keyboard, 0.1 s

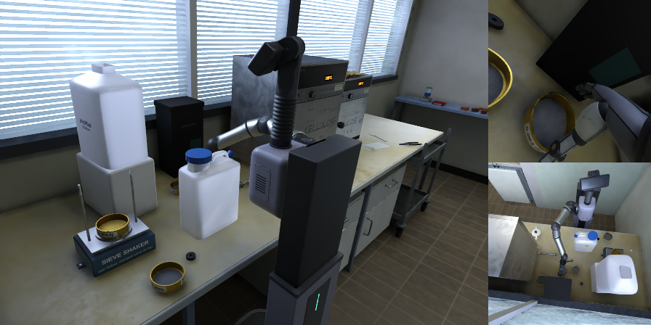R -179 707 1440, -2 100 3, -53 -3 85, 81, tips 13 -29 91, 18 107 92, 3 109 93, -11 108 90. Base. Camera 769, 2 41 91, 100 -5 0

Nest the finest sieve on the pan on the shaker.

> d1 f7
